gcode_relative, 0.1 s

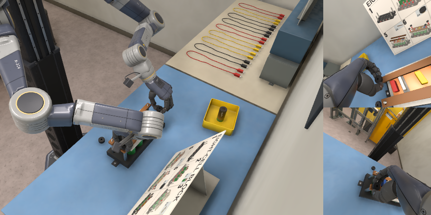R 461 -125 114, 0 -1 -100, -98 21 0, 17, tips 14 31 124, 24 62 125, 6 65 125, -10 42 56, -22 41 51. L 462 97 115, 0 0 -100, -99 -16 0, 17, tips 16 -30 124, 24 -61 125, 6 -63 124, -10 -43 56, -22 -42 51. Base. Camera 830 -519 889, -34 59 -73, 83 55 5

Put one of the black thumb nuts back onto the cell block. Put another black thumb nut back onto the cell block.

T1 G91 G1 X-0.8 Y-0.1 Z0.4 A-0.2 B0.1 C-11.8 S2.3
T2 G91 G1 X0.6 Y-0.1 Z0.5 A0.0 B0.1 C-12.0 S2.4
